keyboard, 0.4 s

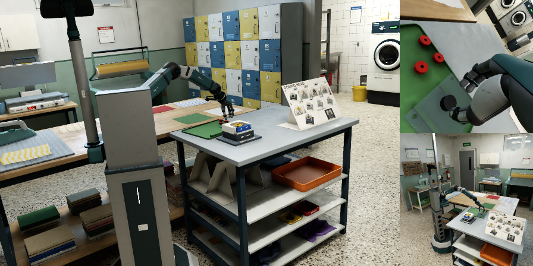R 143 551 2116, 9 99 -7, 62 0 78, 39, tips 15 20 124, 24 74 125, 7 74 125. Base. Camera 624, -2 29 96, 100 8 0

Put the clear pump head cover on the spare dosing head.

> d1 f28 s2
